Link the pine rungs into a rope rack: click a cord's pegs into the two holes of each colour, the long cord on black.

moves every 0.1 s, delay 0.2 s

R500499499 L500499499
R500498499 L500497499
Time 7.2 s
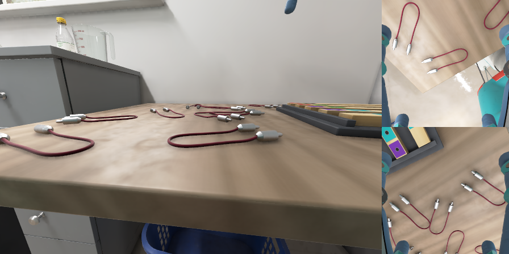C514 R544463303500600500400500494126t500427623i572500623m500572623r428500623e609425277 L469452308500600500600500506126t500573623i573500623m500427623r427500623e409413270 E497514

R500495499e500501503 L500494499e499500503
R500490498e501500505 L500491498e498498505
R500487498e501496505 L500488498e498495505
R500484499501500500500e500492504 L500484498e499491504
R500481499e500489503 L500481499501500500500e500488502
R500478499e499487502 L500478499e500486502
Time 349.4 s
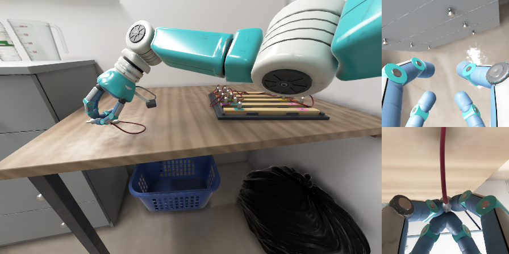C528 R441533330438574474468446422002t500490620i515500622m500505617r496500616e535499305 L364499292464583543580504559035t500525623i524500623m500476623r477500623e362441201 E486529

R498457510474536496500t500512492i475500484m500487491r511500492e504481507
R498457509472536500500
R497457509475537502500t500513492
R497456509479538500500
R497456508482539497500
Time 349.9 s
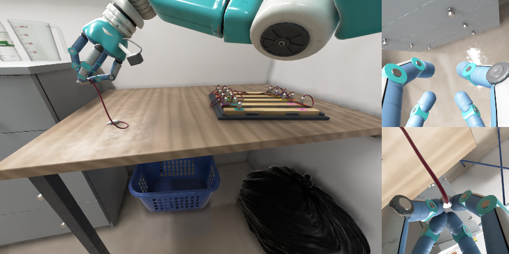C528 R439507336432571482429430494004t500489620i515500622m500506617r496500617e536487309 L364499292464583543580504559035t500525623i524500623m500476623r477500623e362441201 E486529

R496456507484540495500
R497457508487542493500
R498456509488544492500
R501456510485543496500
R506456512482543500500
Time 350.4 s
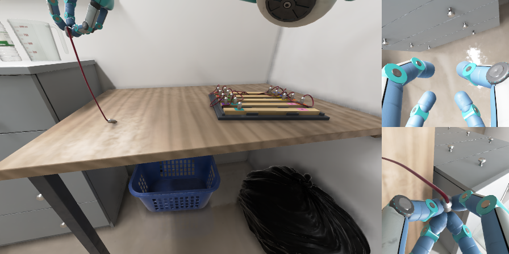C528 R437484341436575513447444564004t500489620i515500622m500506617r496500617e532470309 L364499292464583543580504559035t500525623i524500623m500476623r477500623e362441201 E486529

R513460514482542503500
R518464513485539505500
R524473513489531505500
R530484513492523504500e518493508
R536493513495516503500e528502515
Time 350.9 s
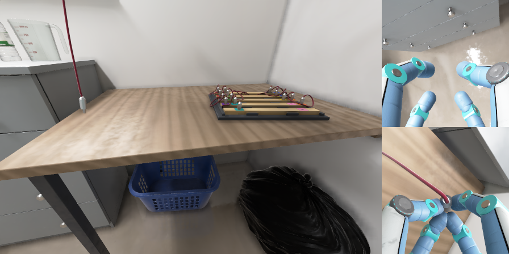C528 R444463349452581533512469594004t500489620i515500622m500506617r496500617e528454305 L364499292464583543580504559035t500525623i524500623m500476623r477500623e362441201 E486529

R541497513496513503500
R547499513496512503500
R551499514496513503500
R553499516496514503500
R555499517496514503500
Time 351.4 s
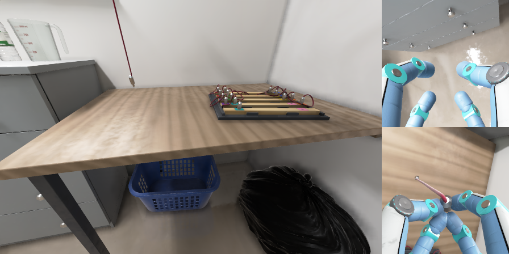C528 R466461357457582539541479589004t500489620i515500622m500506617r496500617e546458314 L364499292464583543580504559035t500525623i524500623m500476623r477500623e362441201 E486529

R556499517496514503500
R555498516497515504500e540505505
R555498516497515504500
R555499516497514504500
R555499517497514504500
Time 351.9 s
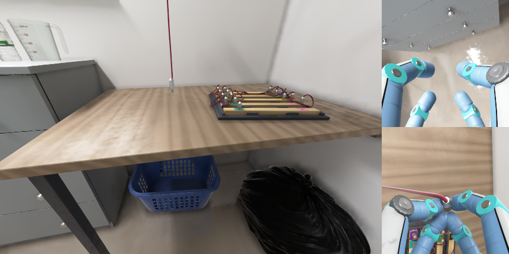C528 R493461365462582544563488577004t500489620i515500622m500506617r496500617e564462317 L364499292464583543580504559035t500525623i524500623m500476623r477500623e362441201 E486529

R555498517497515505500
R556498517497515505500
R555499516498514504500
R555499517500516501500
R554498517502517497500
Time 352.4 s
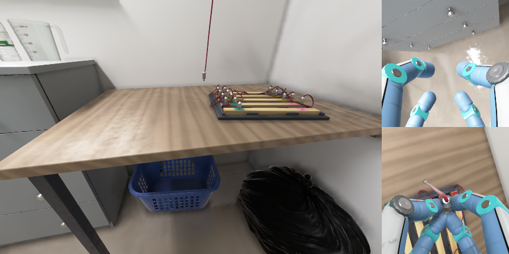C528 R523461375468581549582498557004t500489620i515500622m500506617r496500617e583465316 L364499292464583543580504559035t500525623i524500623m500476623r477500623e362441201 E486529

R554498516503518496500e524495492
R554499516504518496500
R555499516505518496500
R554498516506517497500
R553498516505515502500
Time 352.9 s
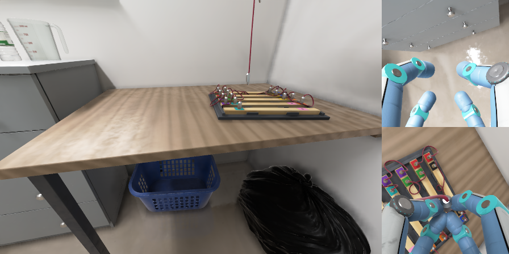C528 R554461385488580559596494528004t500489620i515500622m500506617r496500617e597465312 L364498292464583543580504559035t500525623i524500623m500476623r477500623e362441201 E486529

R555499517503514506500
R555499517503514507500
R555499517504513507500e514499492
R554498516504513508500e512497491
R553498515504512508500e507495496
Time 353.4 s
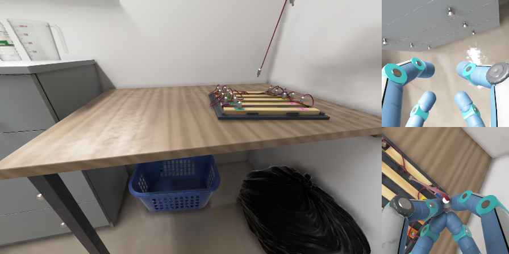C528 R587461396503575566600499497004t500489620i515500622m500506617r496500617e608465307 L364498292464583543580504559035t500525623i524500623m500476623r477500623e362441201 E486529

R550498515504512507500e503494497
R544498514504511507500
R538501512504509506500t500514491i472500481m500484489r514500490
R534506510504509506500t500513493i475501483m500486491r512500492
R529519508504511507500
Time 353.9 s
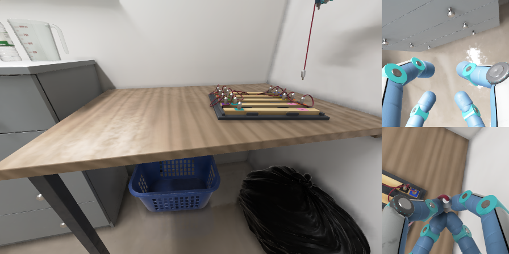C528 R614461404507571570596515475004t500489620i515500622m500506617r496500617e609462306 L364499292464583543580504559035t500525623i524500623m500476623r477500623e362441201 E486529

R524533507505513509500
R519543505505513509500
R514546502505513509500
R509543495501512507500
R506537487497512506500
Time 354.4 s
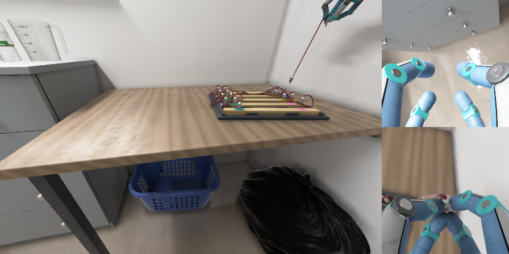C528 R627475408512567573586529459004t500489621i515500622m500506618r496500617e612470304 L364499292464583543580504559035t500525623i524500623m500476623r477500623e362441201 E486529

R506527473495512504500e522515481
R508517462494512503500
R506507472496507502500t500515490i473500481m500484488r514500489
R501501490t500518487i468500476m500479484r519500485
R499499499t500520485i466500473m500477481r521500482
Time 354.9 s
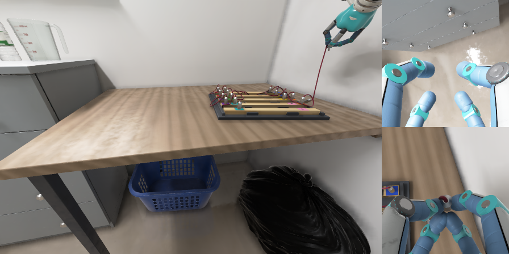C528 R632493398522572566571535439004t500489621i515500622m500506618r496500617e623481295 L364499292464583543580504559035t500525623i524500623m500476623r477500623e362441201 E486529

Rt500517487i469500476m500480484r518500485
Rt500512492i475500484m500486491r511500492
hold
hold
R505504478498506501500
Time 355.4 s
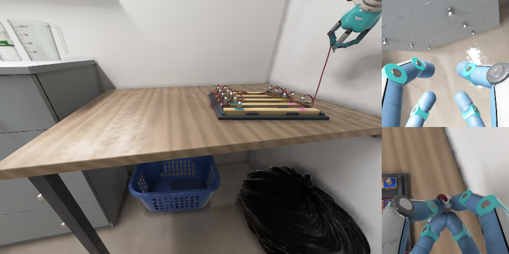C528 R632494396522572565570535438003t500490620i515500622m500506617r496500617e624481294 L364499292464583543580504559035t500525623i524500623m500476623r477500623e362441201 E486529

R509508456496511503500
R512509447499511504500t500514491i473500481m500484488r514500489
R509510449503510505500t500519486i467500473m500478481r520500482
R503513453505509505500t500523482i463500467m500474476r524500477e522519457
R496514459505508505500t500525479i460500461m500471471r527500472e507543471
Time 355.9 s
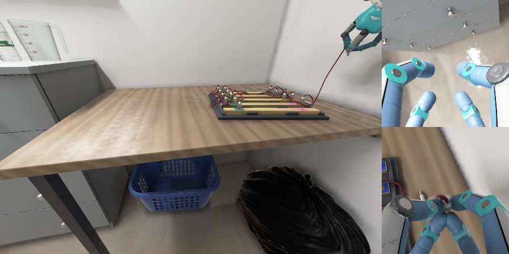C528 R636497378528574561559536428003t500489620i515500622m500506617r496500617e637482277 L364499292464583543580504559035t500525623i524500623m500476623r477500623e362441201 E486529

R484519473505508504500t500528475i458500455m500468466r529500467e488561492
R470523489504507503500t500529473i458500452m500468464r530500465e471565510
R457526501503505503500i458500453e458561521
R450528506502504503500t500527476i459500456m500469467r529500468e451554522
R447529507502504503500t500523481i462500465m500473475r524500476e446549519
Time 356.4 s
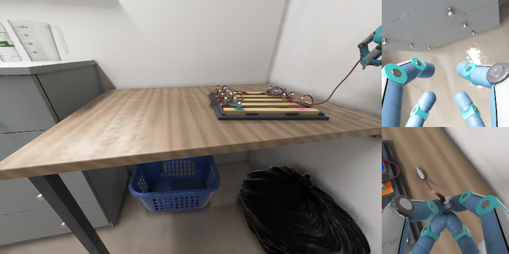C528 R627508364531571563546547425002t500490620i514500621m500506617r497500616e629512274 L364499292464583543580504559035t500525623i524500623m500476623r477500623e362441201 E486529

R448528507503504502500t500518487i467500474m500479483r519500484e441545514
R452527506503504502500t500513492i474500483m500485490r512500491e439540509
R457524505502503502500t500512493i476500485m500487492r511500493e442532504
R468517504502502501500i476500484r511500492e453522501
R480510502502502500500e467513499
